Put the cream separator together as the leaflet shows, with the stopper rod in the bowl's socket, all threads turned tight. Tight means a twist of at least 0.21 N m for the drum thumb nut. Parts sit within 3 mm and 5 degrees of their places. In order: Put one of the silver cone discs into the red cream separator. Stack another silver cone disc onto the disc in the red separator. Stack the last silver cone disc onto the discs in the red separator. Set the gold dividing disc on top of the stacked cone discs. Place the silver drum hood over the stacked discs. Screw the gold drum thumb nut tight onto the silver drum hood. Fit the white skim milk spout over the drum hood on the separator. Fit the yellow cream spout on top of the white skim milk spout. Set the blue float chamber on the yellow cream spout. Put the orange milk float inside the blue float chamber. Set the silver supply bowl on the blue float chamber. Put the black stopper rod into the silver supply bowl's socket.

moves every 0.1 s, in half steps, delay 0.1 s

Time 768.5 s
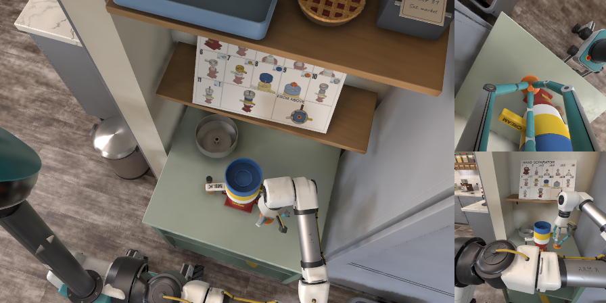C569 R535824318500600500402500519010t500489698i510506699m489506699e553778236

R487438513498460499500e506484538
R489460509498474499500e502486526
R492466509500480500500
R492468509500482500500
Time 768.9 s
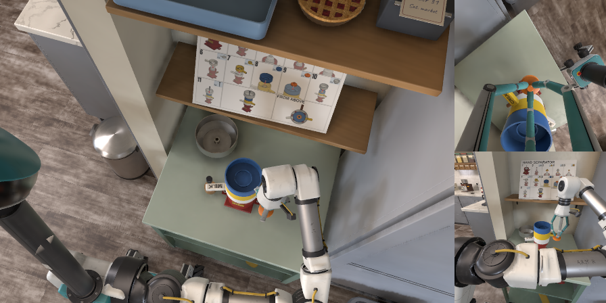C569 R533808321500600500401500483010t500489699i510505699m489506699e554775244

R491470506500482500500
R491468506501480498500i483492493m517489493
R490468508501480498500
R487464513500476500500
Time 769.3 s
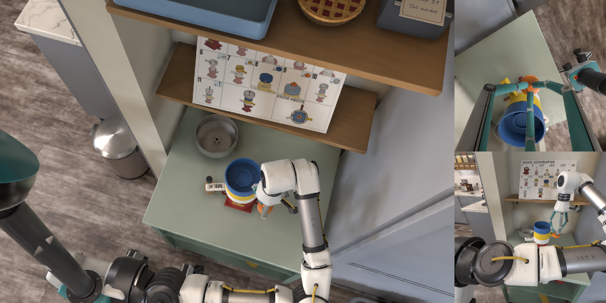C569 R532804322500600500404500474010t500489699i510505699m489506699e554771247

R475444529500456500500e491438528
R460428553500436500500e488420550
R441428576501420498500
R430446590501416498500
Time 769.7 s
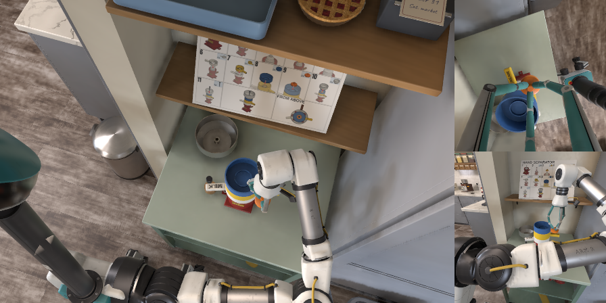C569 R528795327500600500413500451010t500489699i509506699m489506699e553762252

R429476592500422500500
R437498583500436500500
R454516558502456501500
R472522534502474501500
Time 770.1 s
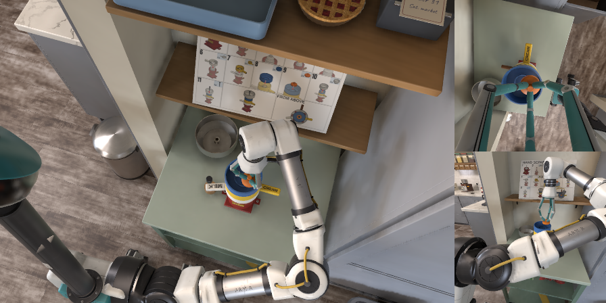C569 R519789341500600499440500420010t500489699i509506699m489506699e549749266

R486520514
R492514504502494501500
hold
hold
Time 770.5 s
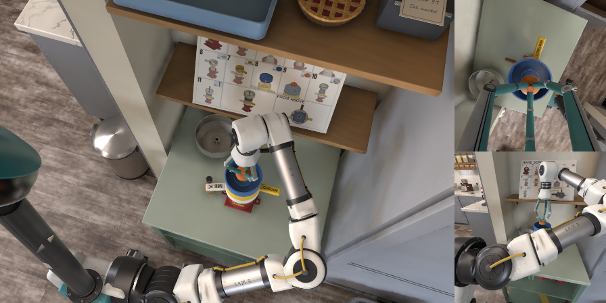C569 R514793347500600500454500411010t500489699i509506699m489506699e548748270

hold
hold
hold
R500512500
R502528501499500502500i484490493m518490492e504510493
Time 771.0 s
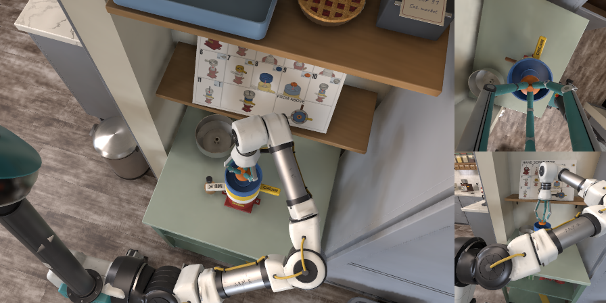C569 R514794347500600500454500411010t500489699i509506699m489506699e548749270

R503542499498500503500
R503544499
R498536499
R498526499
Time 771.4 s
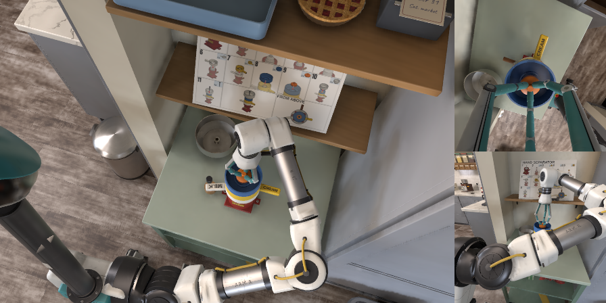C569 R515800347498600499454498411010t500489699i510506699m489506699e549751269

R497518498
R497514498
R498510499
R498508499
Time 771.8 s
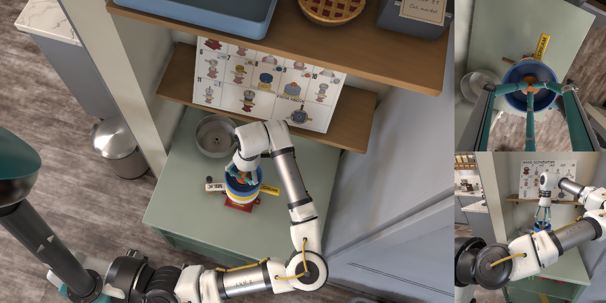C569 R515804348498600499454498411010t500489699i510506699m489506699e550752269

hold
R497500498
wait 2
Rt500506498i491496497m509494496
R497496498t500501500i499500500m500500501
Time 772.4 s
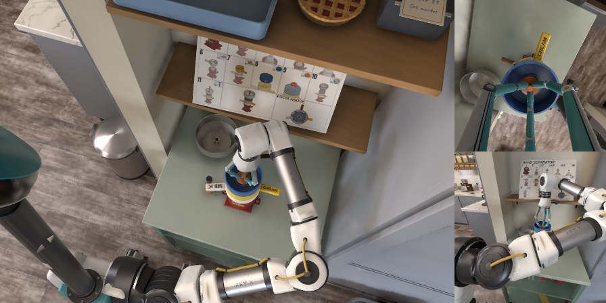C569 R515805348498600499454498411010t500489699i510506699m489506699e550753269

Rt500499500i501500500m499500500
Rt500498500i501501500m499501500
Ri502501499m499501499
R498494499t500498500i502501500m498501500
R498480499t500492500i508504500m493504500
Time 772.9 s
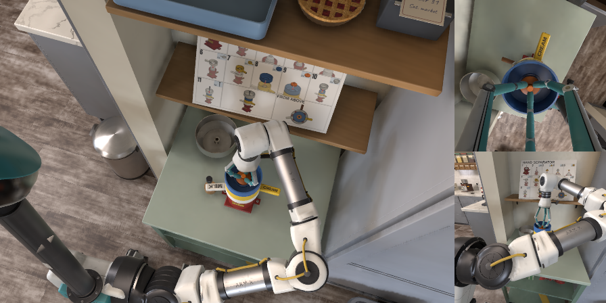C569 R515805347498600499454498411016t500486699i512507699m487508699e550753269

R497464501t500490500i509505500m492505500
R496450499t500492500
R496442499i504502500
R497448498
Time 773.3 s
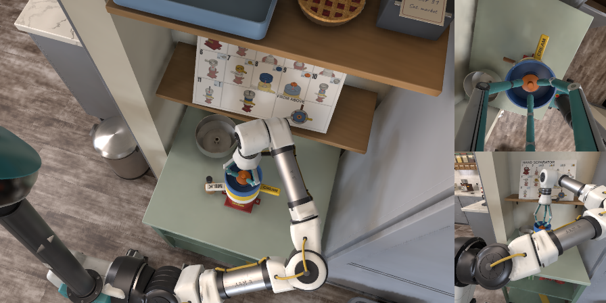C569 R515801348498600499454498411035t500476699i520512699m479512699e549751269

R497460498
R498474499
R498484499
R498490499
